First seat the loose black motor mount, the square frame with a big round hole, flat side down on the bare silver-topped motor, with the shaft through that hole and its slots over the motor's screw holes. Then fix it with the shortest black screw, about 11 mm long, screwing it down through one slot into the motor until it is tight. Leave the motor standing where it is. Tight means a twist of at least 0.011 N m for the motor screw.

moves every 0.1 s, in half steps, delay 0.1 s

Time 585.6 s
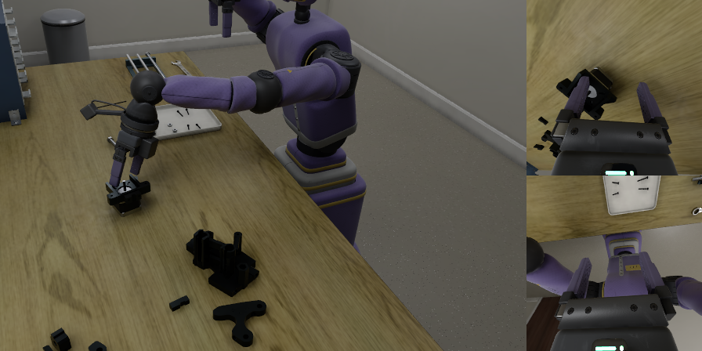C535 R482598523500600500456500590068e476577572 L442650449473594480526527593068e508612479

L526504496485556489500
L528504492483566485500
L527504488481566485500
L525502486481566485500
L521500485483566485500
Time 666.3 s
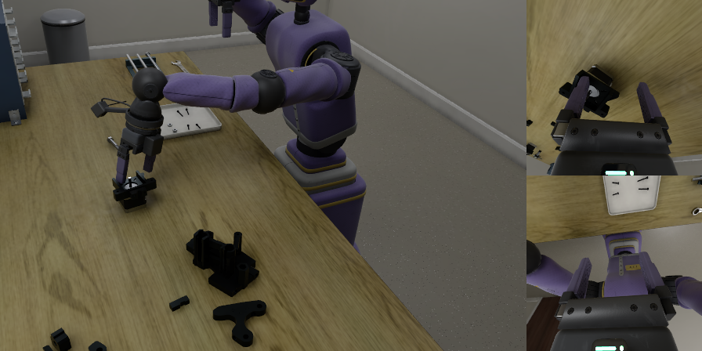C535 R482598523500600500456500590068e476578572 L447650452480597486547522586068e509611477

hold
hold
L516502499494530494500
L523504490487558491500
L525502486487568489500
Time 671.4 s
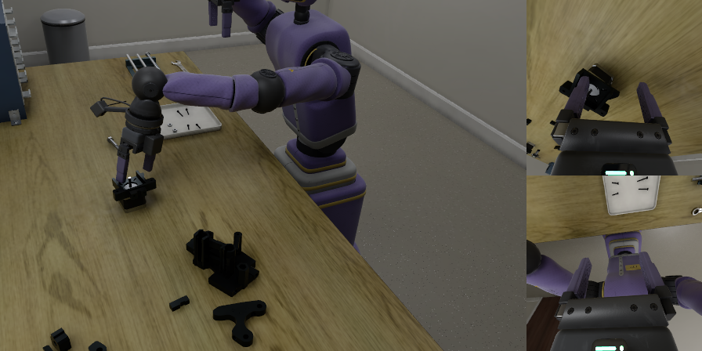C535 R482598523500600500456500590068e476578572 L446649451481597486545522587068e509611478

L506502506
hold
hold
L514502499494530494500
L524504492487560491500
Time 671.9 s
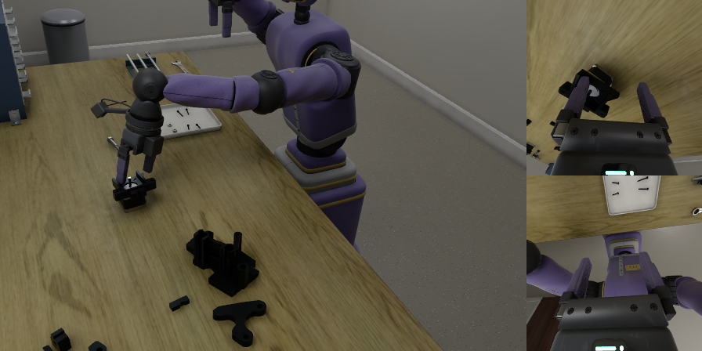C535 R482598523500600500456501590068e476578572 L447650451480597486548522585068e509611477

L525502486487570489500
L523502484487570489500
L521500483487568489500
L517500483487564489500
L511500491491540493500
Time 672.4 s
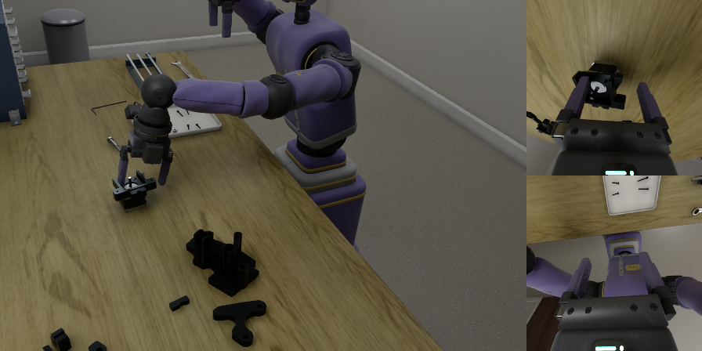C535 R482598523500600500456501590068e476578572 L451650445480597486593524530068e513612473

hold
hold
hold
L504498506
L504494506
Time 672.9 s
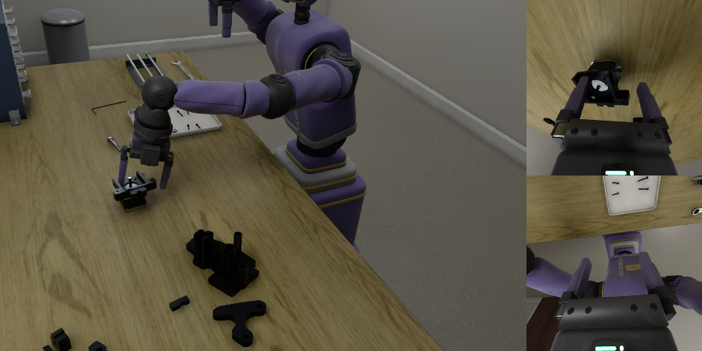C535 R482598523500600500456500590068e476578572 L452650445480597486594523524068e513611474

L504492506
L505492508500494500500
L499496520508458505500
L490500533515420513500
L484500535519404515500
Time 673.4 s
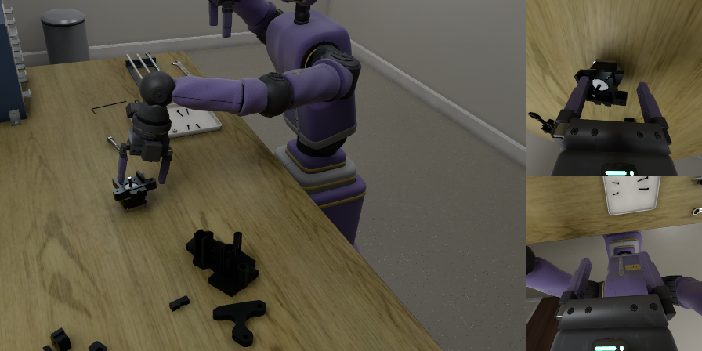C535 R482598523500600500456500590068e476578572 L450649448480597485581525553068e512611474

L482498527519408513500
L489500517511444509500
L499504510502480504500
L504506506
hold
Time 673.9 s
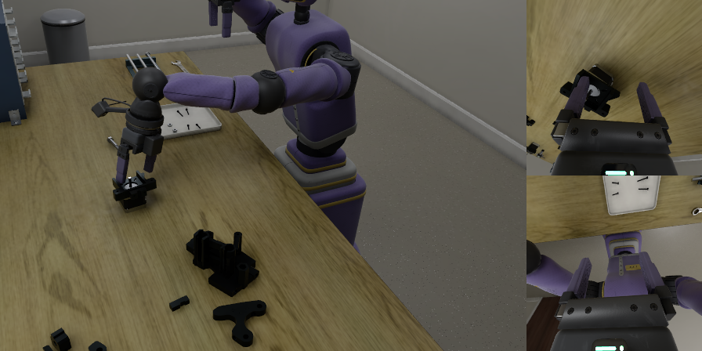C535 R482598523500600500456500590068e476578572 L447650451481597485548522585068e509611477

L506502504500502500500
hold
hold
hold
L514502499496528496500e502496496
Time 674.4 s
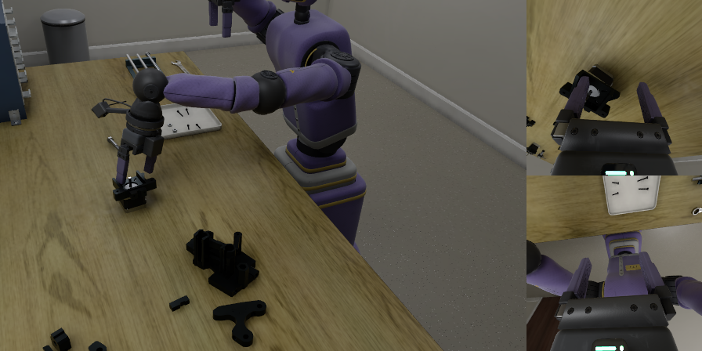C535 R482598523500600500456501590068e476578572 L447650451480597485548523585068e509611477

L521502491489558491500
L523502486487566489500
L521500485487566489500
L519500485487566489500
L517500483487562491500
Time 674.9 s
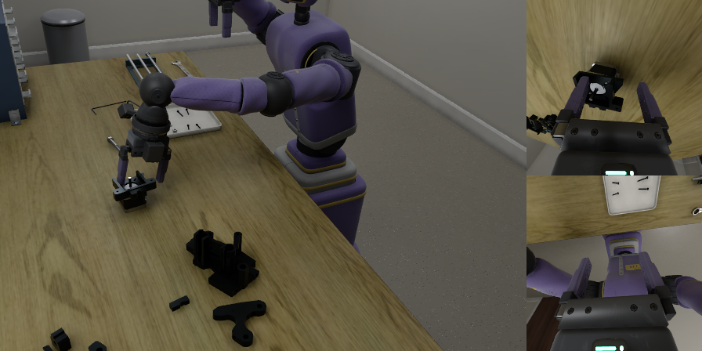C535 R482598523500600500456500590068e476578571 L451650447480597486586524545068e513610474

L511500491492538495500
hold
hold
L506500506500500498500
hold
hold
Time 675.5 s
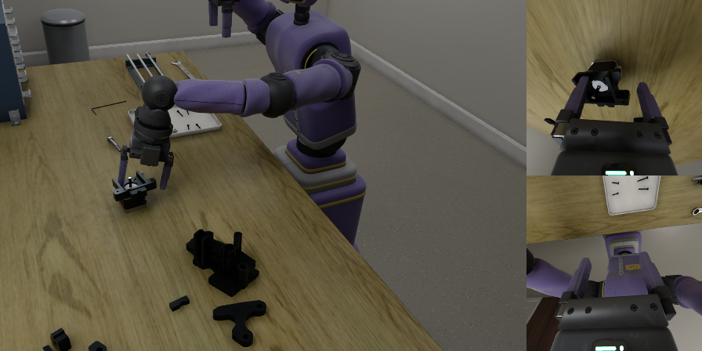C535 R482598523500600500456500590068e476578572 L452650445480597486595523523068e514610473

L504498506
L504496506
L504492506
L503492510500492500500
L499496520508458505500
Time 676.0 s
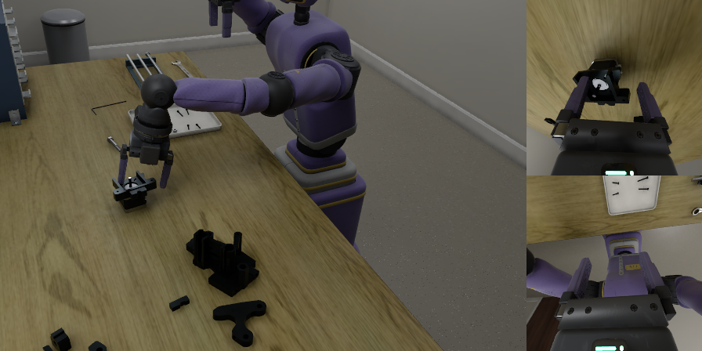C535 R482598522500600500456500590068e476578572 L452649445480597486594523525068e513610474

L492498531517420513500
L484498535519404515500
L480498529517408513500
L487502519511442509500
L499504510504480504500
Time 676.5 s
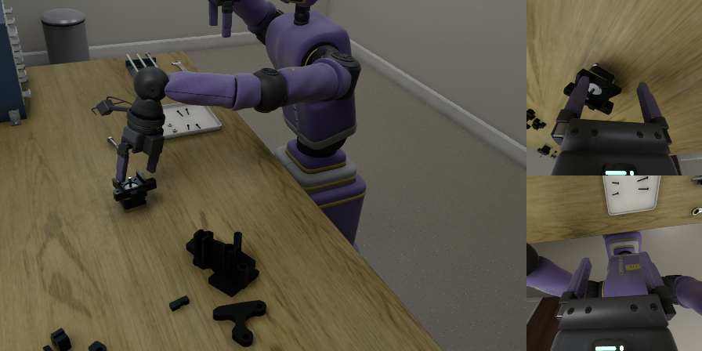C535 R482598523500600500456501590068e476578572 L447649451481597485550522584068e509610477

L506504504
L506504504
hold
hold
L514502499494528496500
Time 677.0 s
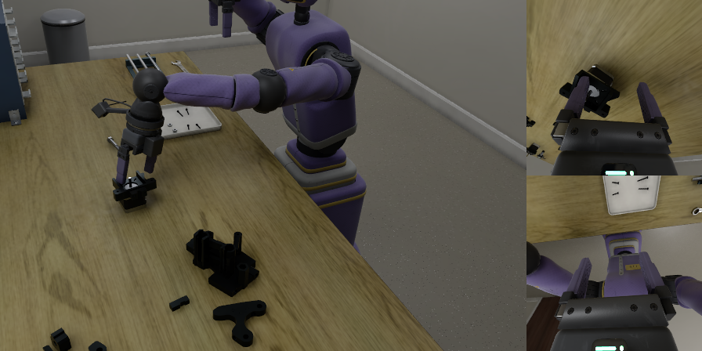C535 R482598523500600500456500590068e476578572 L447650451480597486549522585068e509610477

L522504493489554493500
L523502488487564489500
L521502487487566489500
L519500485487566489500
L515500485487562489500
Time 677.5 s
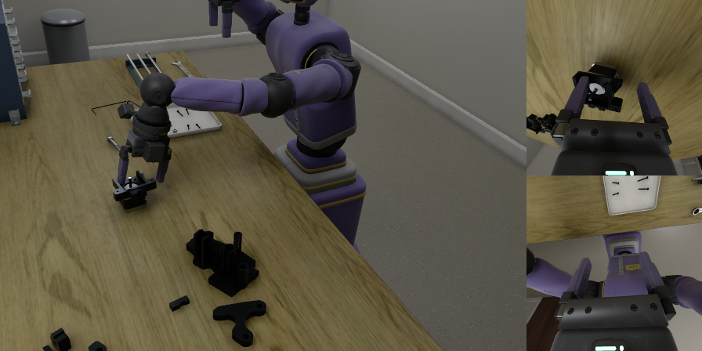C535 R482598522500600500456500590068e476578572 L451650447480597486588525541068e514611473

L511500491491540493500
hold
hold
hold
L504498506
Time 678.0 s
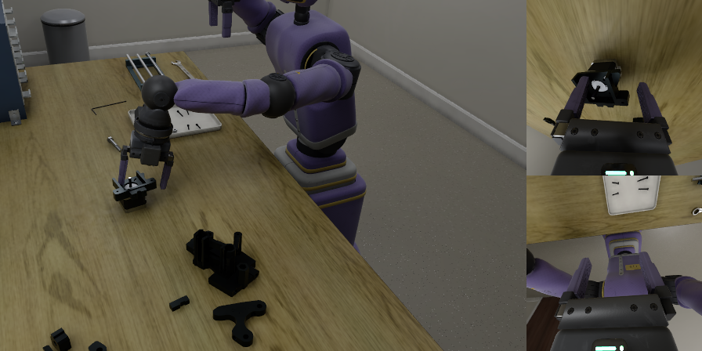C535 R482598523500600500456500590068e476578572 L452650445480597486594523524068e514611473

L504494504
L504492504
L505492508502494500500
L499496520508458505500
L492498533515420513500
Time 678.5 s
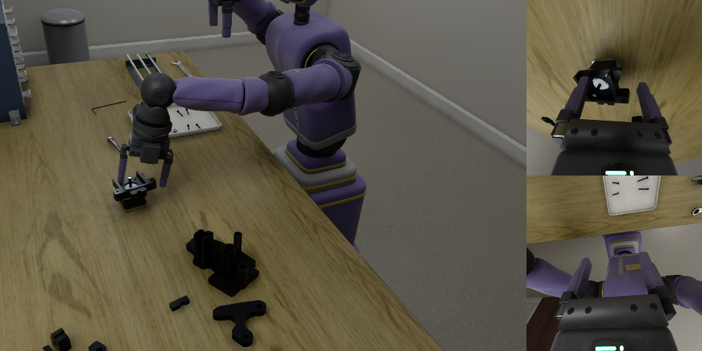C535 R482598523500600500456500590068e476578572 L451649446480597486590524538068e513610474

L484498535519404515500
L480498529519408513500
L487502519511442509500
L501504508
L506506504
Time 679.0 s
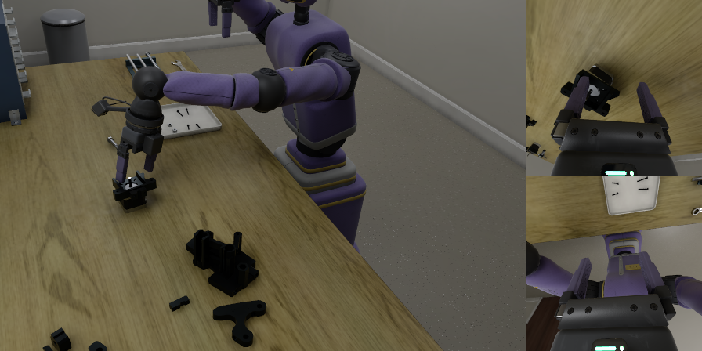C535 R482598523500600500456501590068e476578572 L447649451480597485548522585068e509610477

L504506504500500500500
L504502506
hold
hold
hold
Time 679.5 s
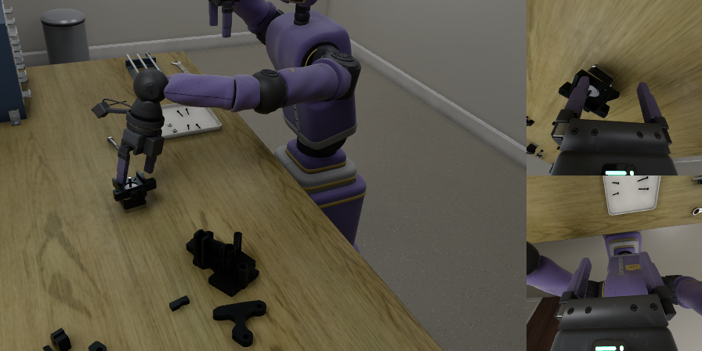C535 R482598523500600500456500590068e476578572 L447650451480597485547523585068e510611477

L514502499496530494500
L521502491489558491500
L523502486487568489500
L521502485487568489500
L519500483487568489500
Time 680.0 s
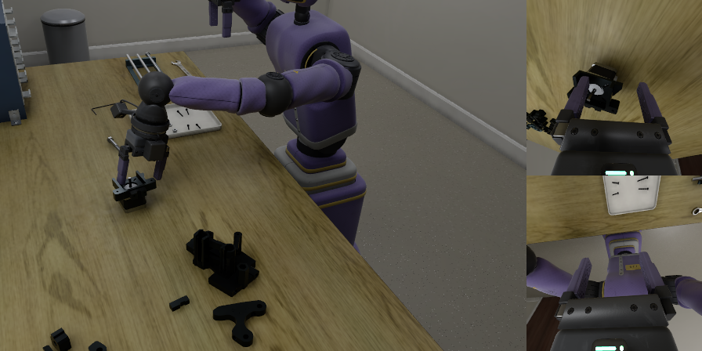C535 R482598523500600500456501590068e476578572 L450650448480597485578525557068e512611474

L517500485487562489500
L511500491491538493500
hold
hold
hold
